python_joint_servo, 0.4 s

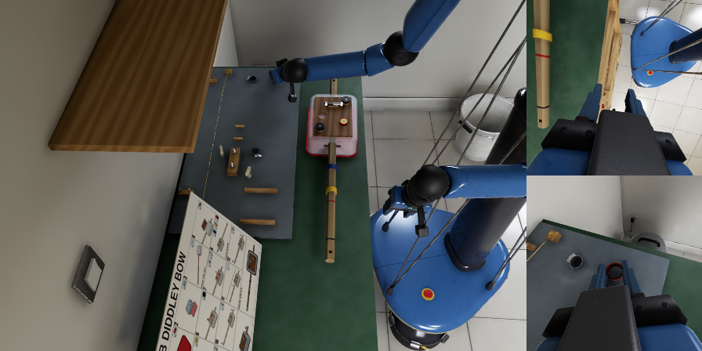R joints 23 14 62 -50 -51 76, 515 -541 36, 21 -74 -64, -96 -28 0, 29. L joints -5 -23 122 17 -92 -100, 311 132 91, 9 -29 -95, -95 25 -17, 44. Torso joints 816. Base. Camera 687 723 1142, -4 -60 -80, -98 16 -8
right.servo_j([0.394, 0.239, 1.075, -0.878, -0.891, 1.327])
right.gripper.move(0.029)
left.servo_j([-0.085, -0.406, 2.129, 0.290, -1.598, -1.740])
left.gripper.move(0.044)
torso.move(0.816)
base.move(0.000, 0.000, 0.000)

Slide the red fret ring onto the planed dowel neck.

right.servo_j([0.393, 0.217, 1.174, -0.833, -0.942, 1.255])
right.gripper.move(0.024)
